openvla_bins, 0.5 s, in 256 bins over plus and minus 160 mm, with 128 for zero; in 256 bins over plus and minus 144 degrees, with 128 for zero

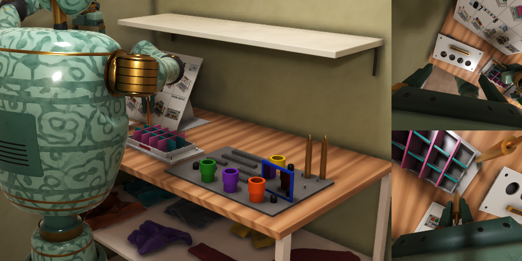R -174 -77 2011, 1 95 32, -100 0 4, 17. L -401 -326 2066, 1 95 33, 88 14 -44, 110. Base. Camera 685, -1 -94 -33

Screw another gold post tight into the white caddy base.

128 128 128 128 159 139 26 128 128 128 128 128 128 255 128 128 128
